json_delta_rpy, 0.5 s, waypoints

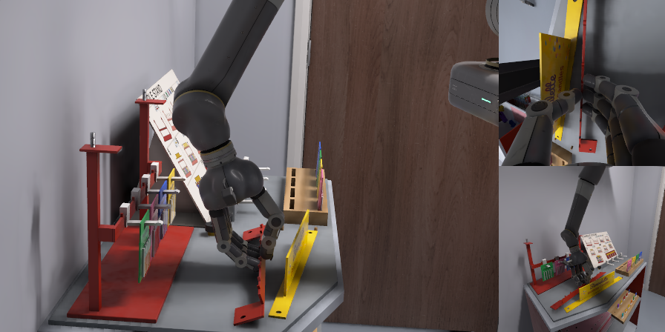R 524 13 54, -40 8 -91, 89 -19 -40, 0, tips 0 -12 175, 30 10 178, 0 10 178, -30 11 178. Base. Camera 775 1271 564, -17 -95 -27, -99 17 4

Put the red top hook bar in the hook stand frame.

{"arm": {"position": {"x": 0.4, "y": 0.2, "z": 15.0}, "rotation": {"roll": 0.0, "pitch": 0.2, "yaw": 0.0}, "thumb": {"thumb_x": 0.0, "thumb_y": 16.7, "thumb_z": -8.3}, "index": {"index_x": 0.0, "index_y": -11.6, "index_z": -5.6}, "middle": {"middle_x": 0.0, "middle_y": -10.7, "middle_z": -4.8}, "ring": {"ring_x": 0.0, "ring_y": -9.7, "ring_z": -4.2}}}
